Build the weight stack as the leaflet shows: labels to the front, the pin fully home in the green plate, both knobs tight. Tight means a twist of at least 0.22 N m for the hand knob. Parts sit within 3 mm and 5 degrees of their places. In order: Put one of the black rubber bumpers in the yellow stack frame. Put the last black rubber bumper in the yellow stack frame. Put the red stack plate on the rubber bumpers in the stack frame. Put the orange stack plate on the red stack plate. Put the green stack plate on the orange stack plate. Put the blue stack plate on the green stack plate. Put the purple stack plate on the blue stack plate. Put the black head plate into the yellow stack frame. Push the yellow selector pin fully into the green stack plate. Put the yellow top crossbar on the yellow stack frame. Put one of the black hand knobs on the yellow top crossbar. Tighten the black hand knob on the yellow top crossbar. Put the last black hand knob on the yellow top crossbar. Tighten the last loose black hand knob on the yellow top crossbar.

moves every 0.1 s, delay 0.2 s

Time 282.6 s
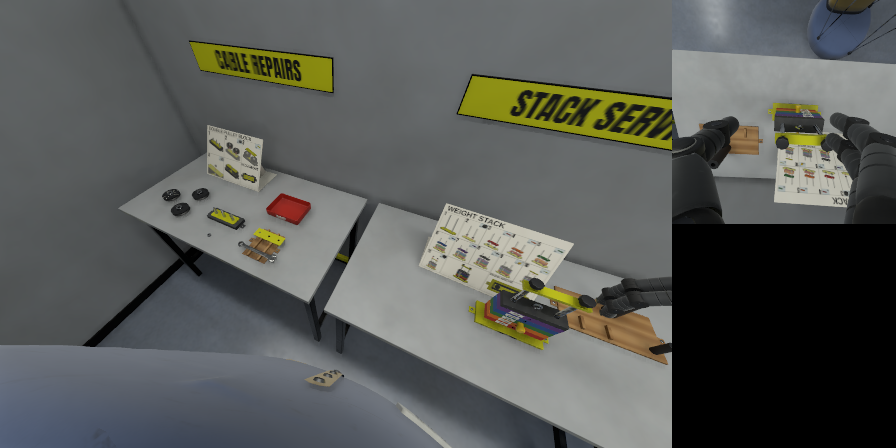C549 R663619292499600500410499543119t500428677i515570678m485570679e689520188

hold
hold
hold
hold
hold
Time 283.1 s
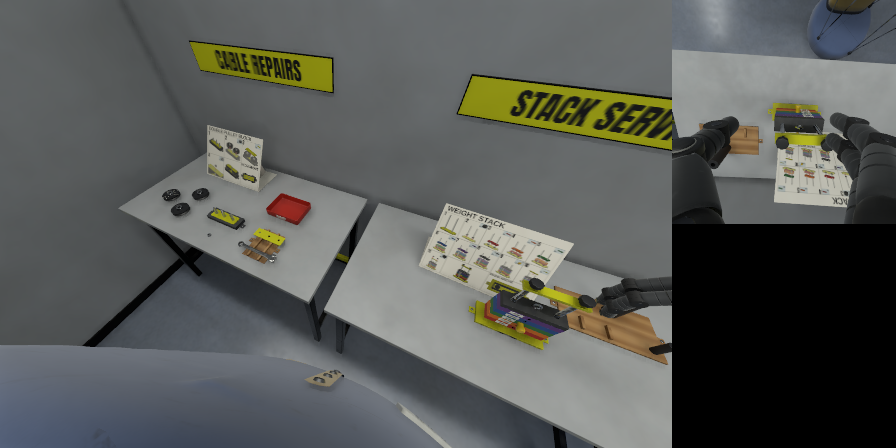C549 R663619292499600500410499543119t500428677i515570678m485570679e689520188

hold
hold
hold
hold
hold
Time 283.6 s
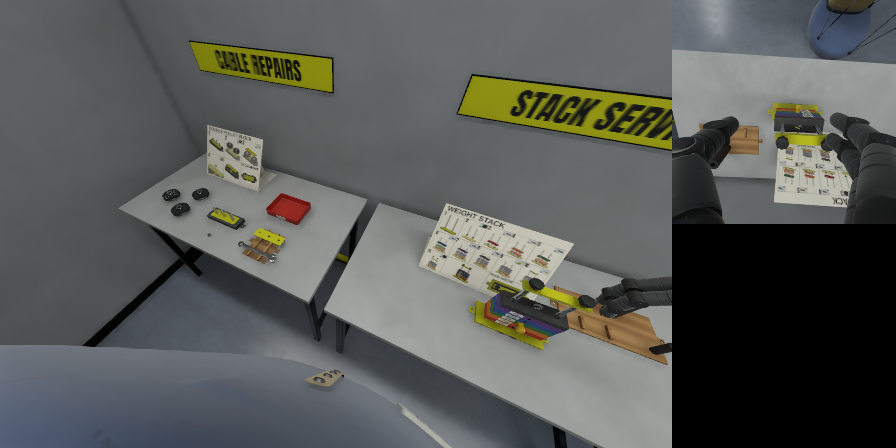C549 R663619292499600500410499543119t500428677i515570678m485570679e689520188

done
